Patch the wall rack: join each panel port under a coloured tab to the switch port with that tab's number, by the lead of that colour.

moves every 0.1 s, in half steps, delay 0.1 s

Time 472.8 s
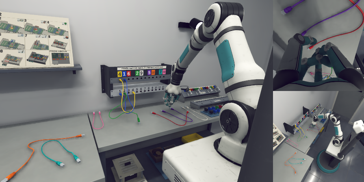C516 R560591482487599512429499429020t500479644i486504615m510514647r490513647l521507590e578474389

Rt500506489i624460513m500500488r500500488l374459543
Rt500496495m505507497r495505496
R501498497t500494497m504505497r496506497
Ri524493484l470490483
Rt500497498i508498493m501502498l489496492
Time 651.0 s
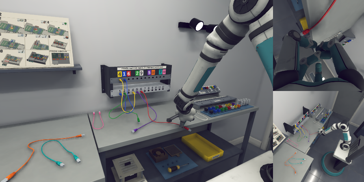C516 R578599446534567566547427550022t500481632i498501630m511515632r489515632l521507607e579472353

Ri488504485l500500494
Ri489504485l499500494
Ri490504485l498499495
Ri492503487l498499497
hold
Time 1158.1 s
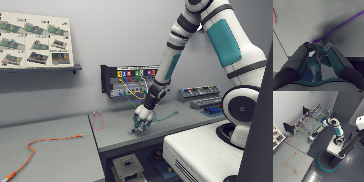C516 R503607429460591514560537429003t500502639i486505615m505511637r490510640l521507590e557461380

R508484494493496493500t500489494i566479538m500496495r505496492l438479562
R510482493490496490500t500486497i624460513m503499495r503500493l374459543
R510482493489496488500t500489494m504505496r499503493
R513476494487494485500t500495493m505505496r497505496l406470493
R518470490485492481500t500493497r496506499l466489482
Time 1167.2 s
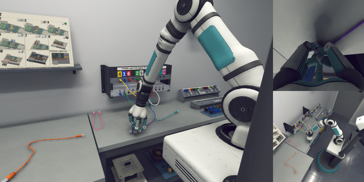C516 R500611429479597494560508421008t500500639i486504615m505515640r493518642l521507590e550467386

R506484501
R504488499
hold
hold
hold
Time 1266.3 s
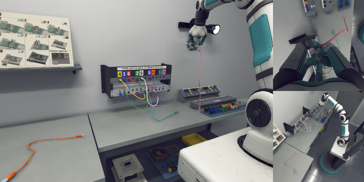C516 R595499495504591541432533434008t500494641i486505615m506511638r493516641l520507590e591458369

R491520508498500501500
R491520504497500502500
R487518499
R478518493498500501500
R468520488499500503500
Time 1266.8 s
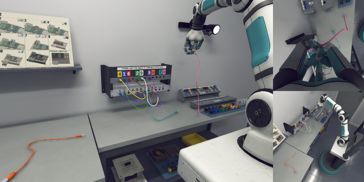C516 R592505497503592539432530433007t500494641i486505615m506511638r493516641l520507590e591460372

R456526484498500504500
R446532481496502505500
R439542481494502506500
R436554481494500506500
R436566483494500506500
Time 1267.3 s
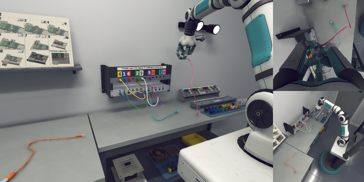C516 R580513493500593536430526433007t500495641i486505615m506511638r493516641l520507590e587458369

R439574485493502504500
R448582492493504504500
R460590498493504504500
R470594501492504503500
R476594504493506504500
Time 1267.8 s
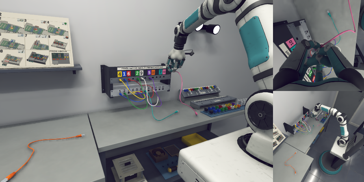C516 R564536491497595530428519433008t500494641i486505615m506510638r493516641l520507590e583460372

R477590506497508509500
R475584510498508516500
R473574514503510522500
R474568518508512526500
R475558520510510525500
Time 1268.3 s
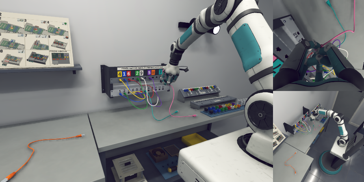C516 R556559494487595529421508439007t500494641i486505615m506511638r493516641l520507590e581466380

R475548520508508519500
R477536520506504513500
R479526519503502508500
R480520521
R482518520
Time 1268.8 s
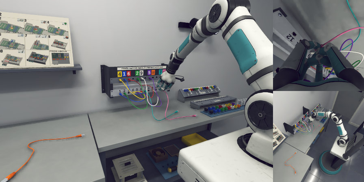C516 R549571500476591534417500444007t500495641i486505615m506511638r493516641l520507590e580471386

R487512516
R492506513
R494504509
R496504508
R499500506
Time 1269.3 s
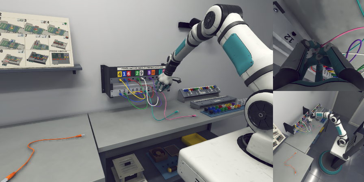C516 R546574504476591534417500444008t500494641i486505615m506510638r493516641l520507590e578475390

hold
hold
hold
hold
hold
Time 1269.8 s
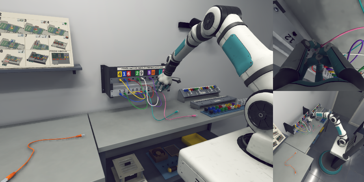C516 R546574505476591534417500444007t500494641i486505615m506510638r493516641l520507590e578476391

hold
hold
hold
hold
hold
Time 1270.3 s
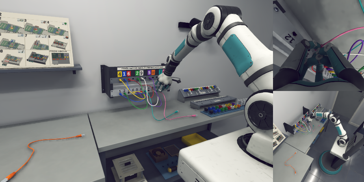C516 R546574505476591534417500444007t500495641i486505615m506511638r493516641l520507590e578476391

hold
hold
hold
hold
hold
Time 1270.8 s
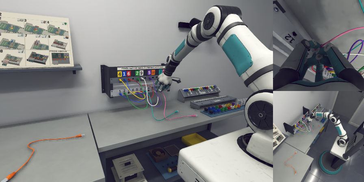C516 R546574505476591534417500444007t500494641i486505615m506510638r493516641l520507590e578476391

hold
hold
hold
hold
hold
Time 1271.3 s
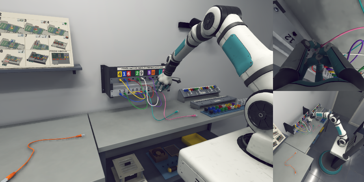C516 R546574505476591534417500444007t500494641i486505615m506510638r493516641l520507590e578476391

hold
hold
hold
R498498501503502501500
R498498504504504499500
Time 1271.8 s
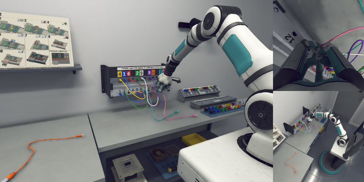C516 R546574505476591535417500444007t500495641i486505615m506510638r493516641l520507590e578476391

R496498505506506498500
R496498505506506498500
R498498504
R499498503503502501500
R499500503
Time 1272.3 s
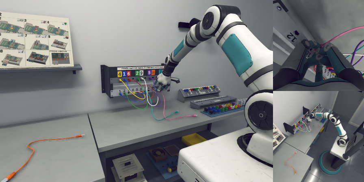C516 R544574507479589539415503447007t500494641i486505615m506510638r493516641l520507590e577476391

R499500503
hold
R503500501
R503502501
R504502499
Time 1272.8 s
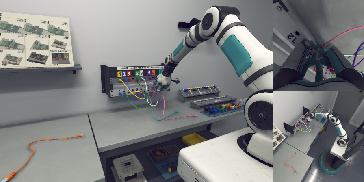C516 R544574508478589540415503448007t500494641i486505615m506510638r493516641l520507590e577476391

R506500501
R506500501
R506500501
R506498501
R506498501
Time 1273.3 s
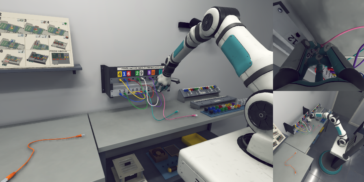C516 R545575508478589540415503448007t500495641i486505615m506510638r493517641l520507590e577477392

R504500502500502500500
R503500501500506500500
R500498500500506500500
R497498499500506500500
R497498499500508500500
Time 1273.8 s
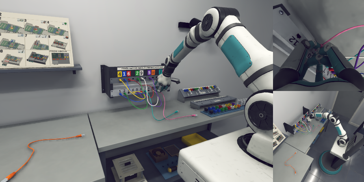C516 R545575509480589541413503450007t500495641i486505615m506510638r494517641l520507590e577477392

R499498498500508500500
R497498499500508500500
R496500498500508500500
R498500497500510500500
R498498497500510500500
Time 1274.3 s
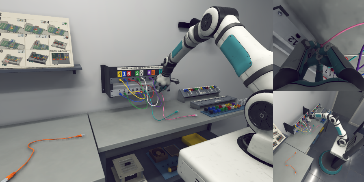C516 R545575509482589542410503456007t500495641i486505615m506510638r494517640l520507590e576477392

R499498498500508500500
R499498498500508500500
R496498498500508500500
hold
hold
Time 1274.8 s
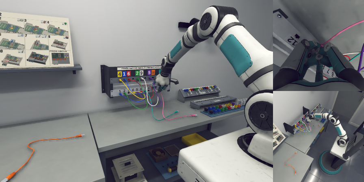C516 R544575508486589543407503464007t500495641i486505615m506510638r494517641l520507590e575476391

hold
hold
hold
hold
hold
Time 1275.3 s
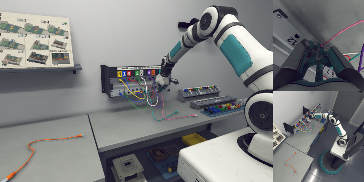C516 R544575508486589543407503464007t500494641i486505615m506510638r494517640l520507590e575476391

hold
hold
R497498499498504501500
R496498498498508501500
R494498499500508500500
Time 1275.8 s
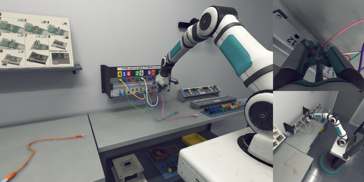C516 R544575508487589543406502466007t500494641i486505615m506510638r494517640l520507590e575477391

R494496499502508499500
R494496499503506501500
R493496500
R493494500504500502500
R494492502504500502500
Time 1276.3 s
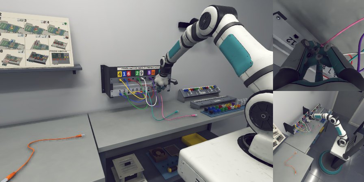C516 R543575508489589544404503471007t500495641i486505615m506510638r493516640l520507590e574476390

R494490502505500504500
R494488502
R492488503
R493488504503498501500
R494490506
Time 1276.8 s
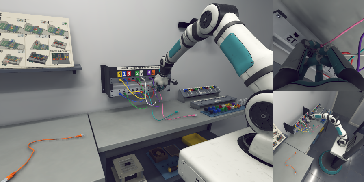C516 R542574508488588546404502472007t500493642i486505615m506509638r494515640l520507590e574475389

R494488506
hold
hold
hold
hold
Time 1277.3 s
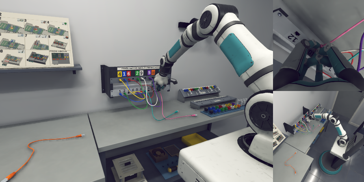C516 R542573508488588547404502471006t500493642i486505615m506509638r494514640l520507590e574475390

hold
hold
hold
R493494504
R493494507503500501500
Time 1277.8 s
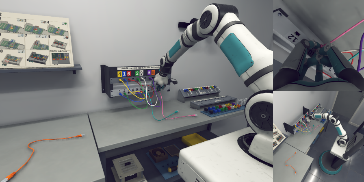C516 R542573508488588547404502471006t500494642i486505615m506509638r494514640l520507590e574475390

R492492510
R492492510504500502500
R491492511
R492492513
R490494514504498502500
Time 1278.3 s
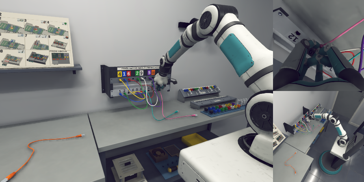C516 R542573509488587547404502472006t500493642i486505615m507508637r495514639l520507590e574476390

R490494517
R488492518507500503500m495491493
R487492521t500516488
hold
R488494518
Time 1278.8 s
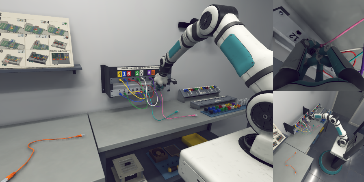C516 R542573510488586549404502472005t500492642i486505615m508507637r498513638l520507590e573476390

Rt500516488r499493496
hold
hold
hold
hold
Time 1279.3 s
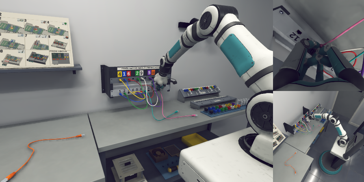C516 R542573510487586549404502472005t500493642i486505615m508507637r499513638l520507590e574476390

hold
hold
R491496511
R493496507
R495496503500500500500
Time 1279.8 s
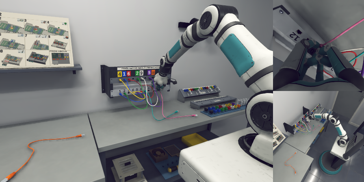C516 R541573510487586549404502471005t500492642i486505615m509507637r499513638l520507590e574476390

R497496499
R499496496r499493496
R502498492
R503498491t500515489
R504498488497500499500r501492495
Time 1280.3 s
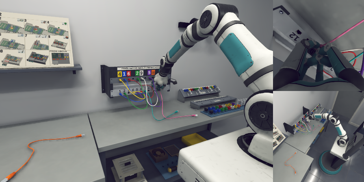C516 R542573510487586550404502471005t500493642i486505615m508508637r497514638l520507590e574475389

R504498488t500514490
hold
Rt500513490
hold
Rr503492494
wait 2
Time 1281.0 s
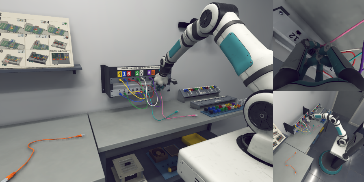C516 R542573509487586549404502472005t500494642i486505615m507508638r496514639l520507590e574475389

Rt500490501m505507502r495504499
R504498492m508511507r491506504
Rt500489503r493507506
Rt500489502m501503503r500497502
Rt500489502m498498502r503494501
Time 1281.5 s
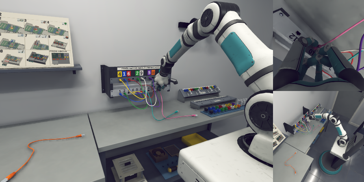C516 R542572508487586549404502471021t500485643i486505615m512516642r489518642l520507590e574474388

Rt500493500r502493500
Rt500499499m498497501r503494500
Rt500503498m499500502r502494500
Rt500503498r502494500
Rt500503498r502493500
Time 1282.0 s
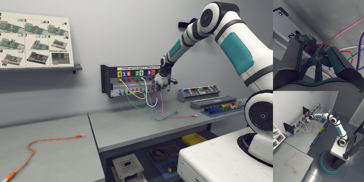C516 R542573508487586548404502471020t500478643i486505615m511512644r492513643l520507590e574474389

Rt500502498r501495501
Rt500502498r498499502
Rt500502497r495502502
Rr492505502
Rt500502497r493504500
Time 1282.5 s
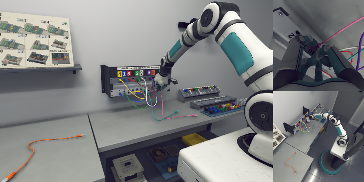C516 R542573508487586548404502471017t500482639i486505615m511513645r493512646l520507590e574474389

Rt500502498r494504500
Rt500502498r497504499
R503492498r499504500
R504484492r501503501
R505476487497500499500r504500501
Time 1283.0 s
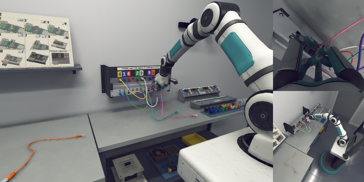C516 R543572508487586548404502471019t500484636i486505615m511513646r488517645l520507590e574474388

R509470482494500499500r504497501
R516462477493498497500m499500501r502496501
R527454465492494498500
R537446455489490498500r499498500
R543442449489488498500t500500501
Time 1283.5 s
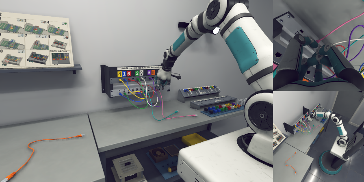C516 R547563501487589543405501468017t500484636i486505615m510514646r491514647l520507590e577469383

R543442446489488498500
R541442443489488498500
R532442440489490498500t500500501
R520444433491494497500
R509444428493498497500t500499501
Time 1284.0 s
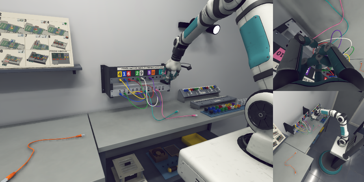C516 R557548486485593533409500459016t500484637i486505615m509514647r490514646l520507590e583460371

R503444426495500496500t500499501
R502446424496500498500t500499501
R500446425494500499500t500499502
R503456440494500499500
R503478469t500499502
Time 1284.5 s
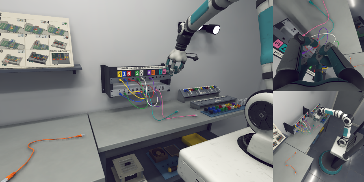C516 R557533466487595530409500459017t500483639i486505615m509514647r490514646l520507590e585452352

R502496492t500499502
Rt500498502
Rt500499501
Rt500501498
Rt500500498
Rt500500498 B507500500
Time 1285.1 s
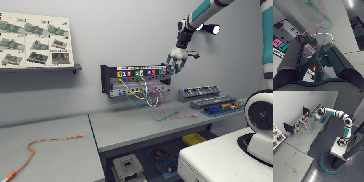C516 R557532464487595528409500459018t500481642i486505615m509514647r490514646l520507590e586451349

Rt500501498 B519500500
Rt500502497 B530500500
B534500500
Rt500502497 B529500499
B518500499
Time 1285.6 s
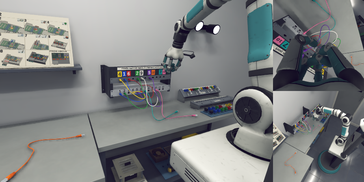C516 R553532474487595528409500459017t500483637i486505615m509514647r490514646l520507590e581451359

hold
hold
hold
hold
hold
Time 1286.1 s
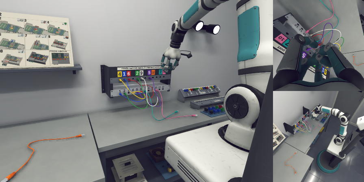C516 R552532477487595529409500459016t500485635i486505615m509514647r490514646l520507590e580451362

hold
hold
Rt500500501
hold
hold
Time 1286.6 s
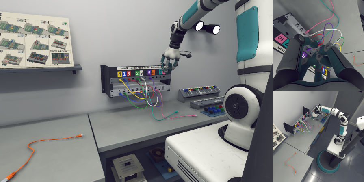C516 R551532478487595528409500459016t500485635i486505615m509514647r490514646l520507590e580451363

R471502464498508504500t500505496i536488532m498497489r502497489l467489550
R439504428496518505500t500501496i597468533m499498487r501498487l405469561
R426504408496522508500t500497497i616463513m503504492r497504492l370458534
R425506411496522508500t500495498m503504494r496505496
R425508418494522509500i546485481r497504497
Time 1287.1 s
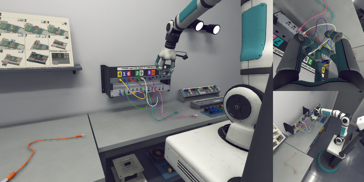C516 R541533466487595528405496469013t500486633i561480653m508512635r492512635l449484654e580449355

R421512423491524508500i515495491
R417520431490528510500i510497492l492497493
R411530440488532511500t500499501i508498493
R408534446486534512500t500499500
R409536451486534512500l498499499
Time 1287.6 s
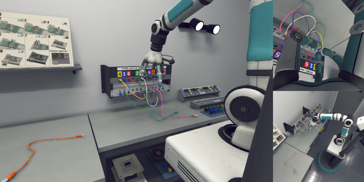C516 R521537448486596525401489490022t500481633i608465634m511516633r489515632l389464631e579449349

R407534452486534512500t500500499
R407536452486536515500
R410538452488536515500
R411538454490536514500
R414542462494536509500
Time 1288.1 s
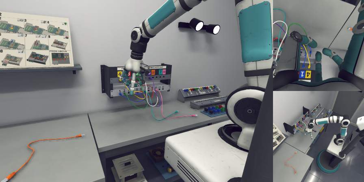C516 R493549433483597518406479528022t500481632i613464629m511516633r489516632l387463629e571450355

R415550471496536505500
R419558477498534501500
R420560482501534497500
R422560485501534494500
R422560485500534493500
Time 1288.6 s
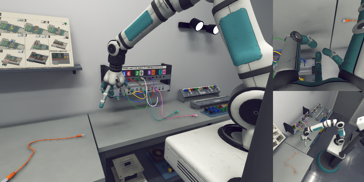C516 R470563425487597520421478557022t500481632i613464629m511516633r489516632l387463629e554456362

R424560484498534494500
R424560484499534496500
R424560484499534496500
R428556486499532496500
R456536491499520498500
